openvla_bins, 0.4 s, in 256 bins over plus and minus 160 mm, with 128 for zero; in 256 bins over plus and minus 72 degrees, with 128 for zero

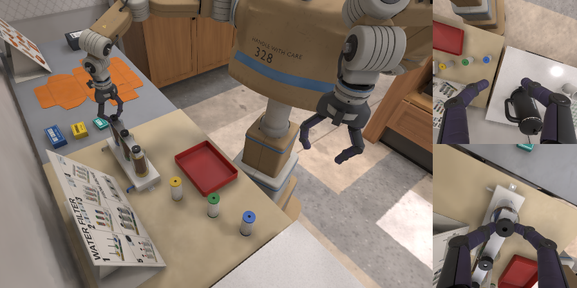R -405 -107 1065, -3 69 72, 53 -60 60, 24, tips 0 -21 145, 0 20 146. L 232 15 587, -3 69 72, 83 42 -37, 54, tips 0 35 146, 0 -35 147. Base. Camera 888, 4 -69 -72

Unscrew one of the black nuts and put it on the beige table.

128 128 128 130 81 79 19 128 128 128 128 128 128 128 128 128 128 128 128 109 128 128 128 128 128 128 128 128 128
